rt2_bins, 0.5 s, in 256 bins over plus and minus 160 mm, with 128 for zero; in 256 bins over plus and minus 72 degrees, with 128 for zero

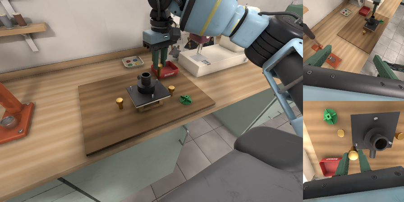R 570 -278 1054, 0 0 -100, -13 99 0, 25. L 484 241 1274, 37 -65 -67, -92 -36 -16, 110. Base. Head -29 45. Camera 189 -38 1303, 63 -34 -70, -48 -88 0

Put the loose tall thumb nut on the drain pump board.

0 137 100 73 128 127 91 209 128 128 128 128 128 128 0 128 128 128 128 128
